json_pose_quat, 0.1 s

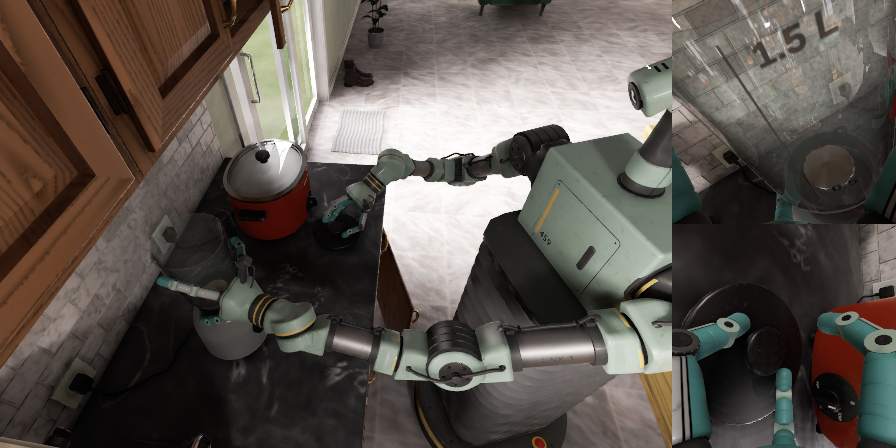R 495 -384 966, 78 24 -57, 53 -74 41, 71, tips 0 -44 146, 38 21 146, -38 22 146. L 823 -128 1166, 76 -64 0, -64 -76 11, 142, tips 0 106 129, 91 -53 132, -91 -53 132. Camera 601 347 1781, -10 -66 -74, -98 21 -6
{"right": {"position": [0.495, -0.384, 0.966], "rotation": [0.052, 0.813, 0.355, 0.459], "gripper": 0.071, "thumb": [0.000, -0.044, 0.146], "index": [0.038, 0.021, 0.146], "middle": [-0.038, 0.022, 0.146]}, "left": {"position": [0.823, -0.128, 1.166], "rotation": [0.278, 0.676, -0.206, 0.651], "gripper": 0.142, "thumb": [0.000, 0.106, 0.129], "index": [0.091, -0.053, 0.132], "middle": [-0.091, -0.053, 0.132]}}

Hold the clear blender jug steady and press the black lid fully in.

{"right": {"position": [0.494, -0.384, 0.963], "index": [0.038, 0.022, 0.146]}, "left": {"index": [0.092, -0.053, 0.131], "middle": [-0.092, -0.053, 0.131]}}
